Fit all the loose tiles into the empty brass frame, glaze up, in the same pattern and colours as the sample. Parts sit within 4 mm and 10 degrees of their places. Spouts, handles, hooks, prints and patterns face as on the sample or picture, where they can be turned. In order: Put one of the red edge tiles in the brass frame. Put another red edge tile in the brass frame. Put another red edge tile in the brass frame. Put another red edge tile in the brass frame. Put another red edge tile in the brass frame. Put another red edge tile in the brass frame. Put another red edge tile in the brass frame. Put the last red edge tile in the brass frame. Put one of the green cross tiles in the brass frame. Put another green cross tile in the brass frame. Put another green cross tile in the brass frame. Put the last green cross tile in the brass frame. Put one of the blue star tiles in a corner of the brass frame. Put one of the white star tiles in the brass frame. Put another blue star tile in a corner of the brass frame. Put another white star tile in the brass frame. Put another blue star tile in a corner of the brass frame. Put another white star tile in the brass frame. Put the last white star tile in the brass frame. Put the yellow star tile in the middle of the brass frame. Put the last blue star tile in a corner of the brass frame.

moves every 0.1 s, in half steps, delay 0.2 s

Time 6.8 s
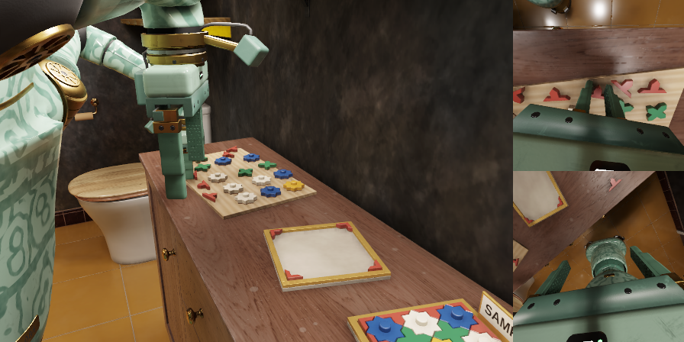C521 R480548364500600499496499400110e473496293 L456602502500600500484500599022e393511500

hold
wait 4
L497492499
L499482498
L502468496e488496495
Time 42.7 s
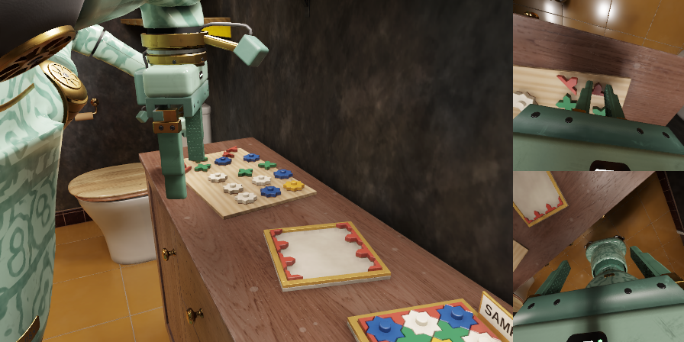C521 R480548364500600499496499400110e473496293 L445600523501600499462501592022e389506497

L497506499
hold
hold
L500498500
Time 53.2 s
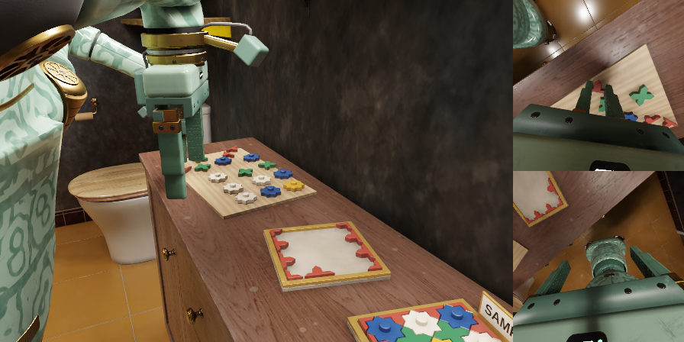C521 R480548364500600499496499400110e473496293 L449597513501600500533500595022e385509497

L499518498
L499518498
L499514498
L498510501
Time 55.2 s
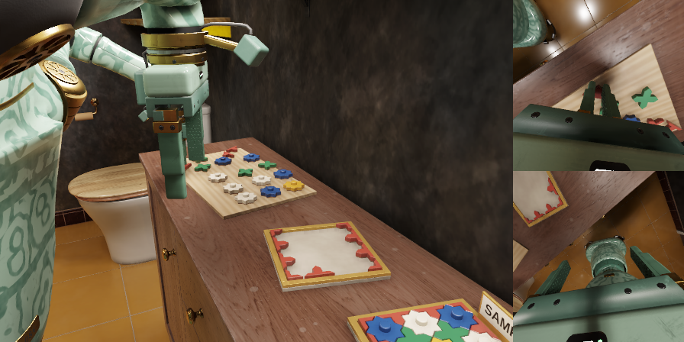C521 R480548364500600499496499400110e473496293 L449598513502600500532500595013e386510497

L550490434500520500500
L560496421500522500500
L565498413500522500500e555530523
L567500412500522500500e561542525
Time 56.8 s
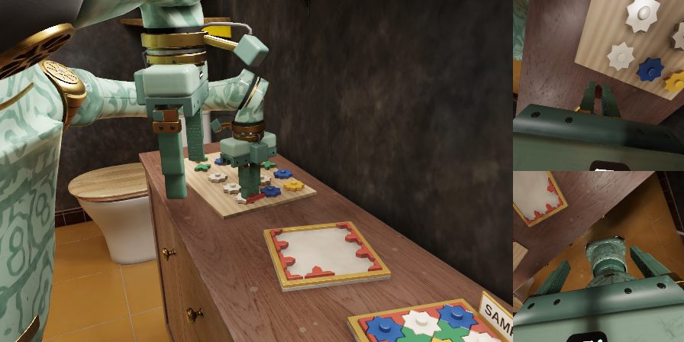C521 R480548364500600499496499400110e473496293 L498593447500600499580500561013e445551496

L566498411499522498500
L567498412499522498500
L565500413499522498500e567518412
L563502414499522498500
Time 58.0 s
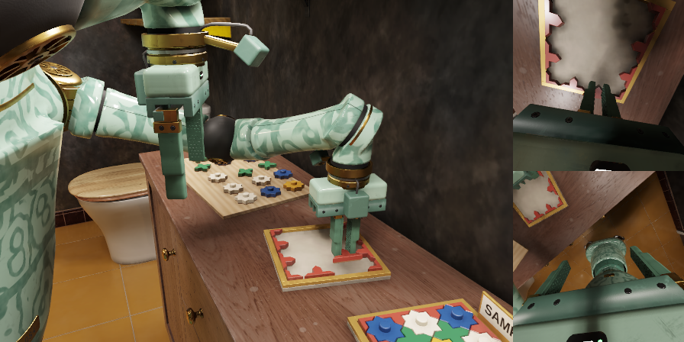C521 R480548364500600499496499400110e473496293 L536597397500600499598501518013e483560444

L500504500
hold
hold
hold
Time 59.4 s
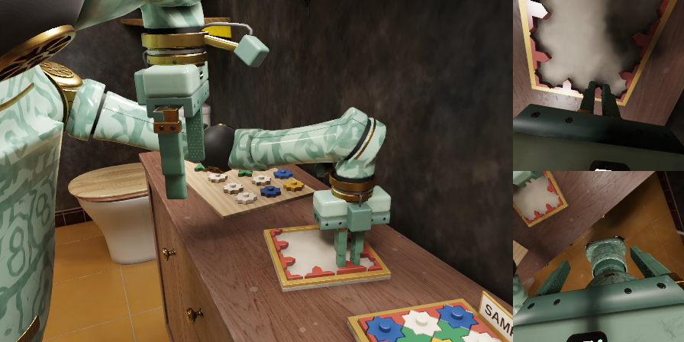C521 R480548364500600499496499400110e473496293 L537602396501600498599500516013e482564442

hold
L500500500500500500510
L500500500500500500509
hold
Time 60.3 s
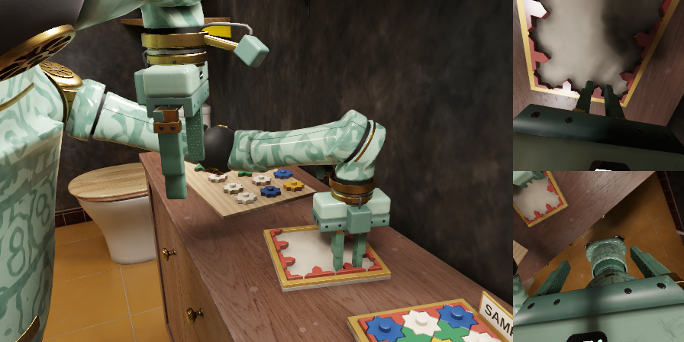C521 R480548364500600499496499400110e473496293 L537601396500600498599500516022e482563442

L490454522500506500500
L479468547501512502500
L468482572501518502500
L461492592500520500500
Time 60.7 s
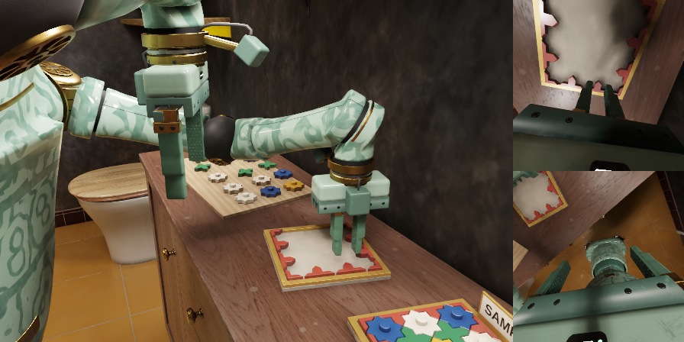C521 R480548364500600499496499400110e473496293 L535593399501600499599499513022e482559448

L456498602500520500500
L453500606501520502500
L453500606501520502500
L455500605501518502500
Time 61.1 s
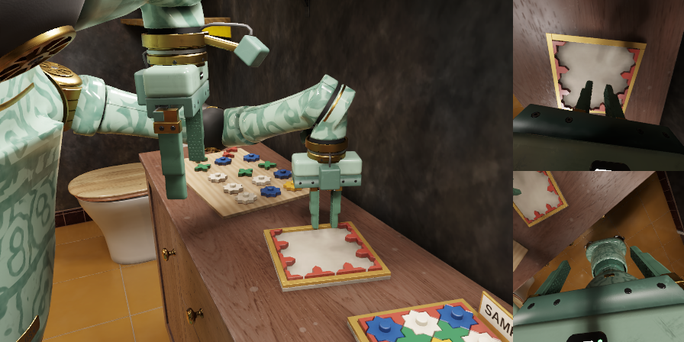C521 R480548364500600499496499400110e473496293 L527592419501600499600499498022e473559467

L453500606501518502500
L453500606501520502500
L453500606499520503500
L453500606499520503500
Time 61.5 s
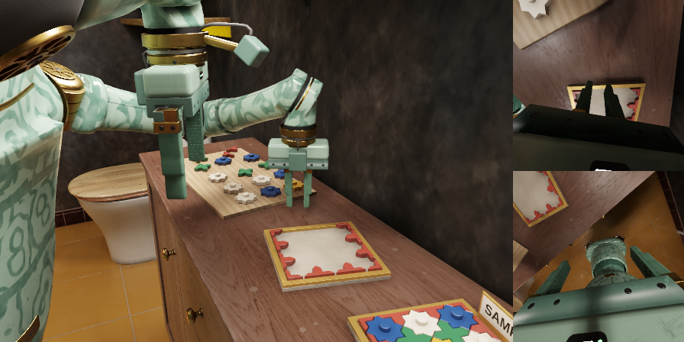C521 R480548364500600499496499400110e473496293 L519592438501600499599499486022e463559480

L455500605501520502500e425492551
L455498605502520499500e424490544
L455498605500518500500e422484541
L454498603501518502500
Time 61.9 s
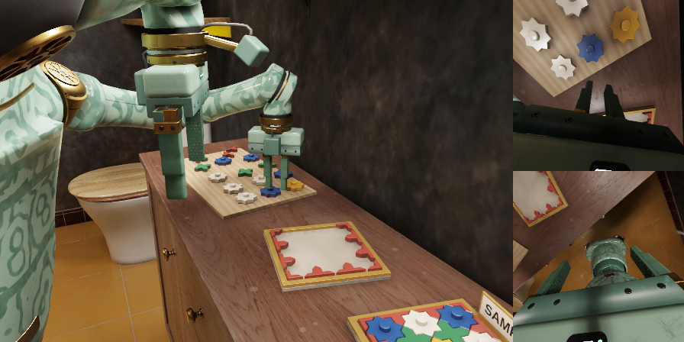C521 R480548364500600499496499400110e473496293 L509592461500600499596499472022e447557493

L452500604501520502500
L453500606500520500500
L455498598500518500500
L465498578501516502500e455368517
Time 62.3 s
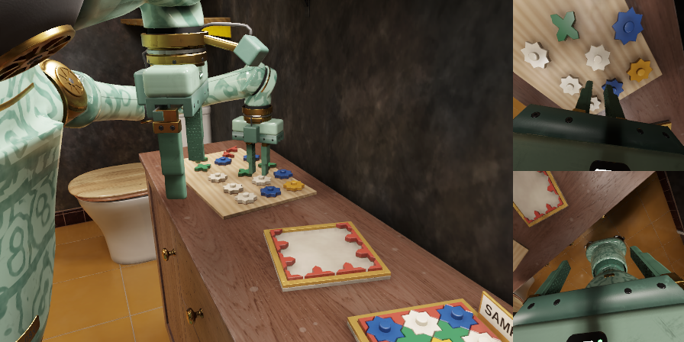C521 R480548364500600499496499400110e473496293 L500592483500600499591499458022e431551501

L470498568503514501500e474360503
L468496576502514499500
L460496590501516497500
L456502602499518498500
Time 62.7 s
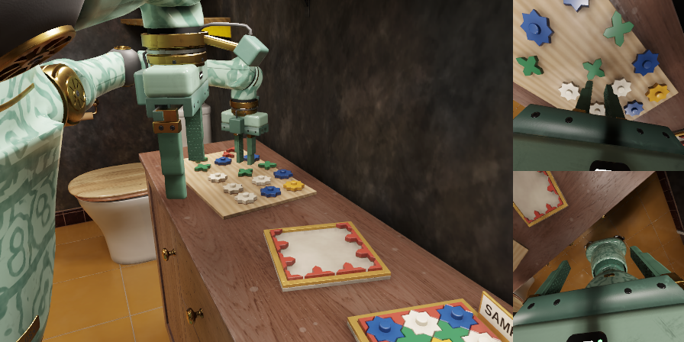C521 R480548364500600499496499400110e473496293 L492592503500600500585500447022e419523504

L454504603500518500500
L454508599500520500500
L458510594502520499500
L465512578503520501500
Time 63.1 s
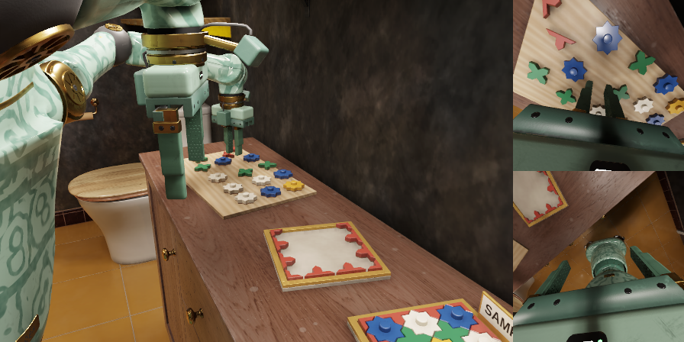C521 R480548364500600499496499400110e473496293 L483593524501600499577499436022e415518504

L475512556501516502500
L485510534500512500500
L491508517
L497504506502504499500
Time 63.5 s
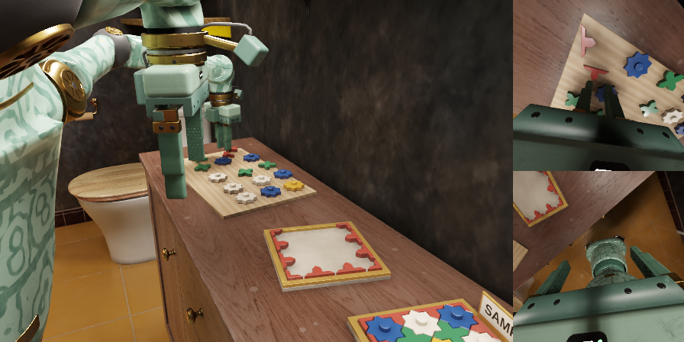C521 R480548364500600499496499400110e473496293 L476595540501600499568499427022e415521504

hold
L499500498
hold
hold
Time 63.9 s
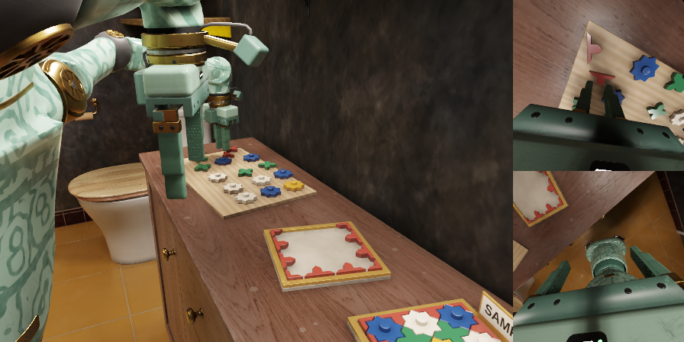C521 R480548364500600499496499400110e473496293 L476596541502600500566499425022e415522504

hold
L502506499
L503514498
L503520498
L501522497
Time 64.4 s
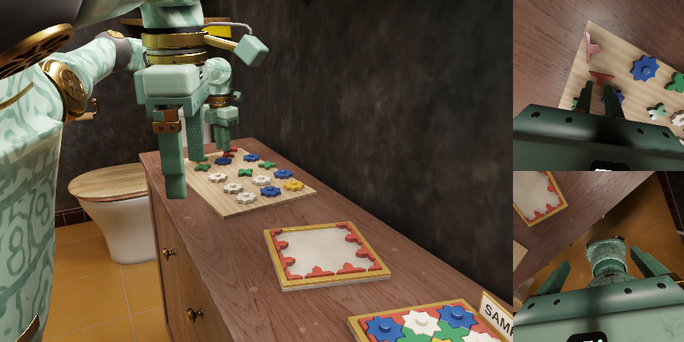C521 R480548364500600499496499400110e473496293 L476598541502600500566499425022e415523505

L499518498
L500512500
hold
hold
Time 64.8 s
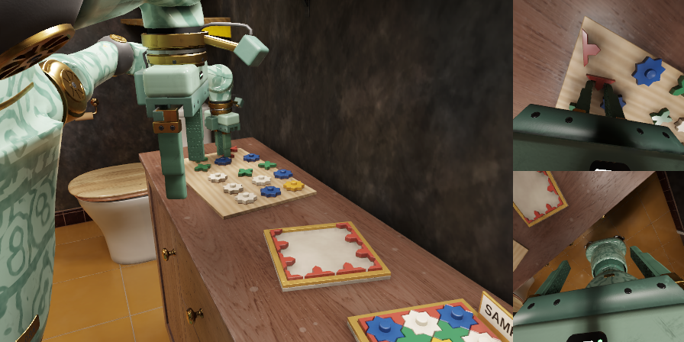C521 R480548364500600499496499400110e473496293 L476602541502600500566499425022e416525505

hold
L497498499500500500478
hold
hold
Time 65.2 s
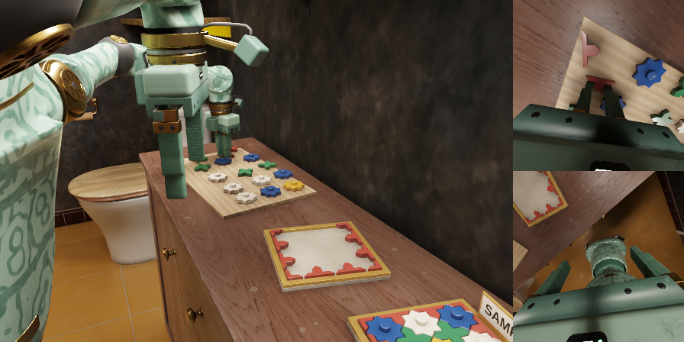C521 R480548364500600499496499400110e473496293 L476602541502600500566499425013e416525505

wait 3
L500490500
L502480499500498500500
L501468495
L504460486500496500500
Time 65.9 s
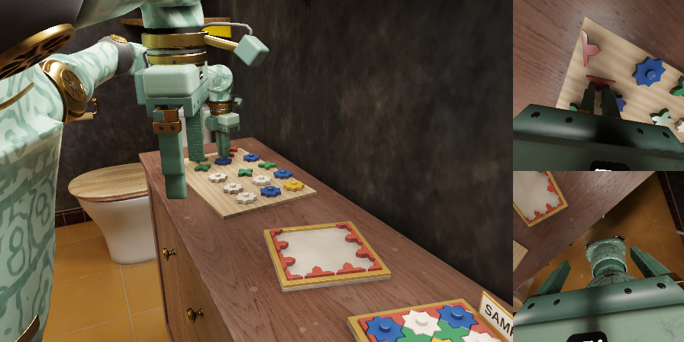C521 R480548364500600499496499400110e473496293 L476600541502600500567499426013e416524505

L515466466500488500500
L528478444500482500500
L538492422500478500500
L545498407500476500500
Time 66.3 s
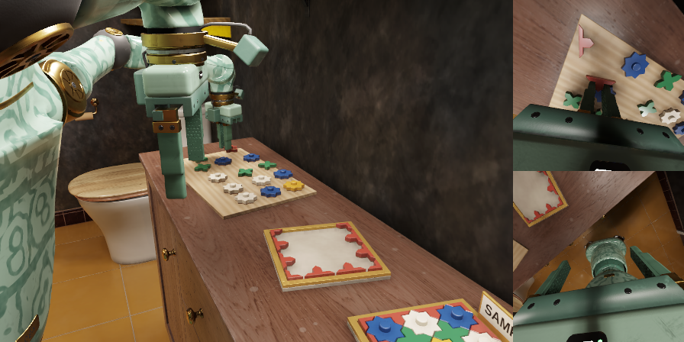C521 R480548364500600499496499400110e473496293 L479594536502600500571499430013e415521504

L550500399498478501500
L549500397498478501500
L551502396498476501500
L549502397498476501500
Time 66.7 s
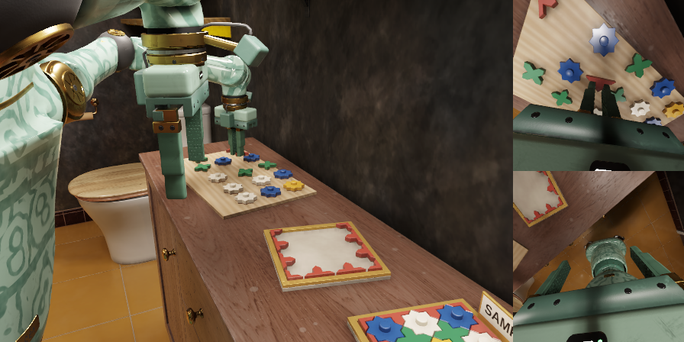C521 R480548364500600499496499400110e473496293 L490593513501600501583500444013e419524505

L548502400500476500500
L551500401502476499500
L552498398502476499500
L552498395499476498500
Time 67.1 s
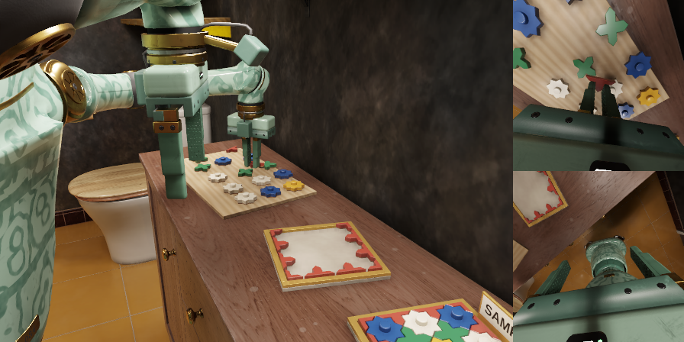C521 R480548365500600499496499400110e473496293 L499594495500600500591500458013e425545504

L551498396499476498500
L549500397500476500500
L549500397500476500500
L549498397499476498500
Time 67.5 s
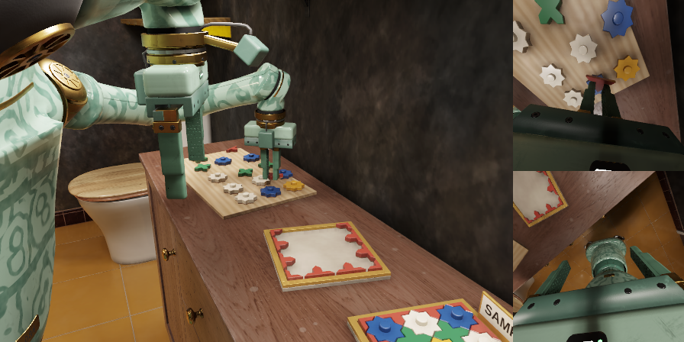C521 R480548364500600499496499400110e473496293 L511594470500600501597500476013e445556494

L548498400499478498500
L548500400499478498500
L548504400499476498500
L546508401499476498500e562512431
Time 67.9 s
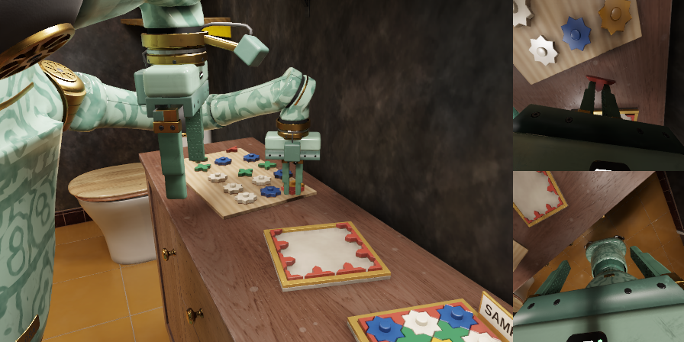C521 R480548364500600499496499400110e473496293 L522594448500600500600500493013e461558483

L542512413499478498500e553514432
L534516427500478500500e540512442
L524512449499482498500
L512512470499488498500
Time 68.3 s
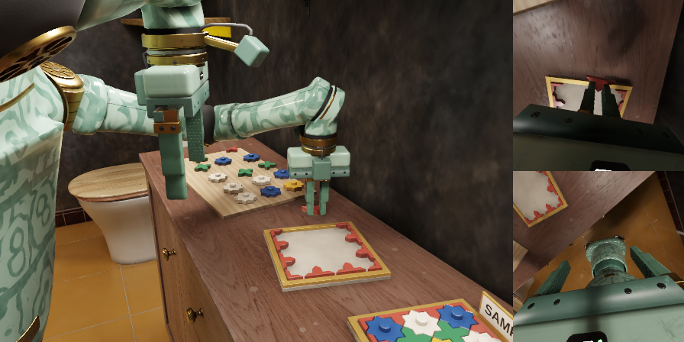C521 R480548364500600499496499400110e473496293 L531596429500600500600500510013e473560469

L505508485
L500506496498498501500
hold
hold
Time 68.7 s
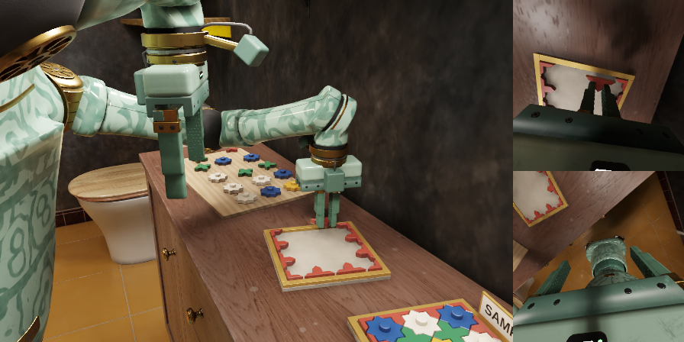C521 R480548364500600499496499400110e473496293 L533598425500600500599500515013e474561465

hold
hold
L500500500
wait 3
L498500501
L497502502
L497506502
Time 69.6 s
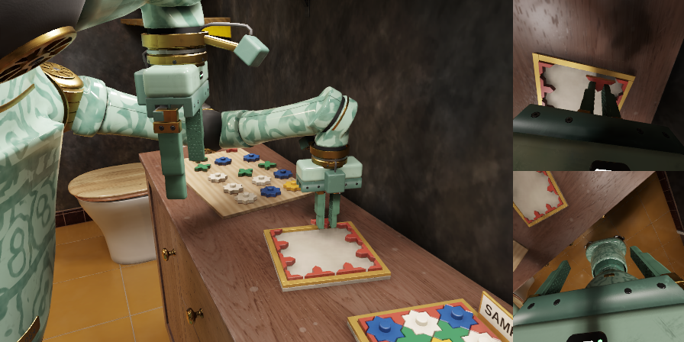C521 R480548364500600499496499400110e473496293 L533599425500600499599500516013e474561465

L498510501
L500512500
L499512498
L499508498
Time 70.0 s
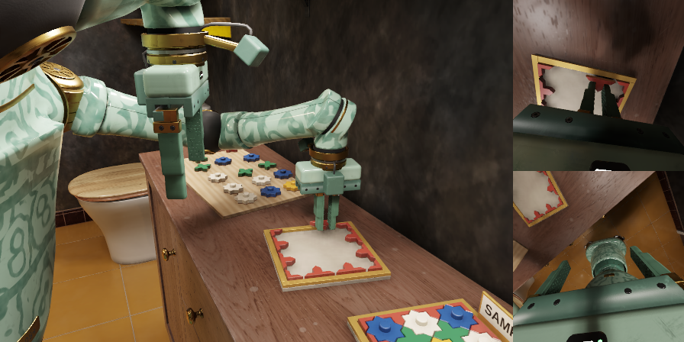C521 R480548364500600499496499400110e474496293 L532600426500600499599500516013e474563465

L498504501
hold
hold
hold
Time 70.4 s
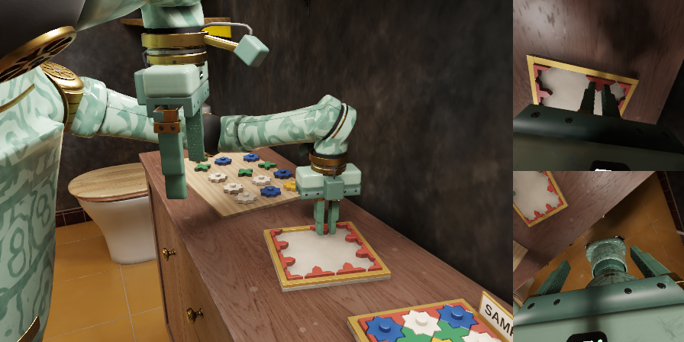C521 R480548364500600499496499400110e473496293 L532602425500600499599500516013e473563465

L500500500500500500510
L500500500500500500509
hold
L497498499
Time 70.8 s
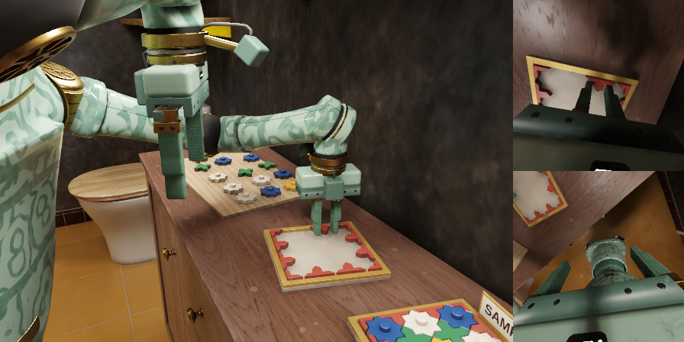C521 R480548364500600499496499400110e474496293 L533602426500600499599500516022e473563465

L497494499
L500486500
L499472503
L496458505500498500500
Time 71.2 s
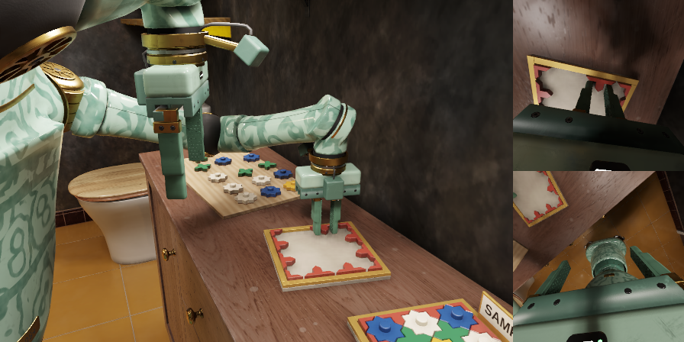C521 R480548364500600499496499400110e474496293 L532602426500600499599500515022e473563465

L492456518500494500500
L485466541500490500500
L474482566500486500500
L466492585500484500500
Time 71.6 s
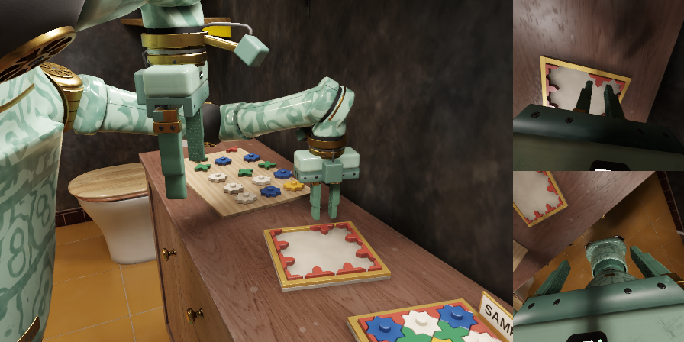C521 R480548364500600499496499400110e473496293 L531594428500600499598500518022e474558467

L461496597500484500500e442498564
L462498601500484500500
L460498602500484500500
L460500602500484500500
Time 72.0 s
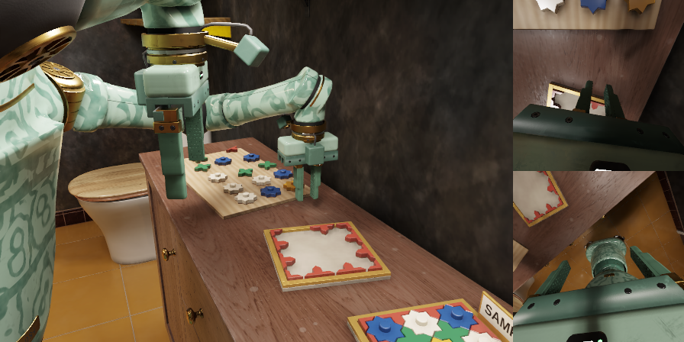C521 R480548364500600499496499400110e473496293 L524592447501600499596499529022e465556480

L460500602500484500500
L460498602500484500500
L460498602501484502500
L460498602501484502500
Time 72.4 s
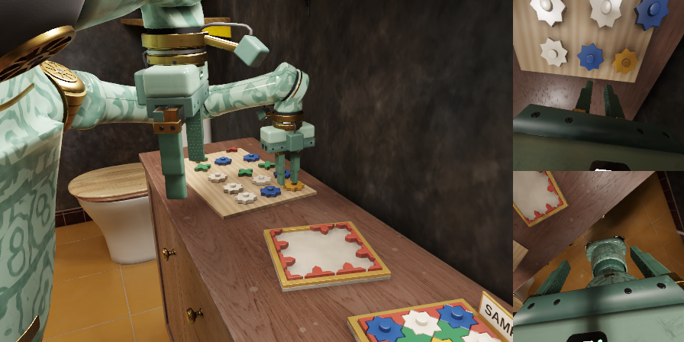C521 R480548364500600499496499400110e473496293 L516593469501600499591499541022e451553492

L462498601500484500500
L460498602502484499500
L460498602502484499500
L459498600500482500500
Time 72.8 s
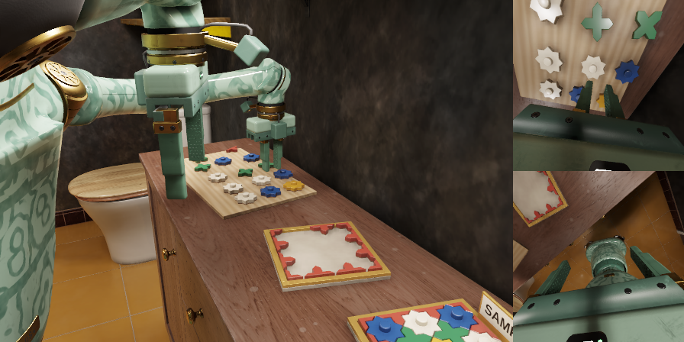C521 R480548364500600499496499400110e473496293 L508592491501600499586500551022e438548499

L459498600500482500500
L460498602500484500500
L462498601502484499500
L462498601502484499500
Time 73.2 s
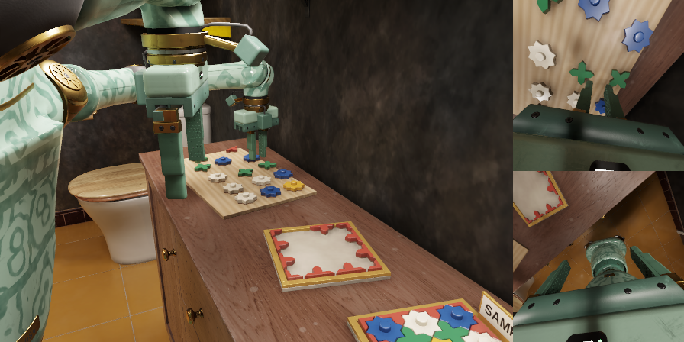C521 R480548364500600499496499400110e473496293 L500592512501600499579500562022e428541503

L461502599503484501500
L461506599501484502500
L463510596500484500500
L467510586502484499500
